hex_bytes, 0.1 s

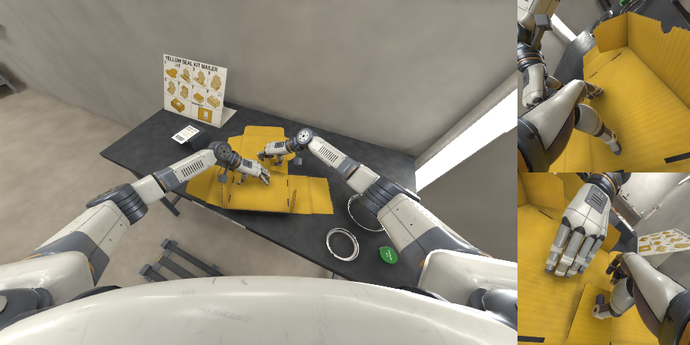R 44 618 512, -21 98 5, -95 -21 24, 29, tips 16 16 107, 16 77 108, 6 44 75, -10 40 66, -22 39 60. L -22 635 414, 7 100 3, -100 7 1, 96, tips 15 18 118, 21 -106 124, 4 -107 125, -12 -106 122, -28 -103 103. Base. Head 0 54. Camera 647, 0 80 60, 100 0 0

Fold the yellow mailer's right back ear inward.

8008077FD800800800B3180080080080080080080080080080080080080080080080080080080080080003A800800800800800800800800800800800800800800800800800800800800
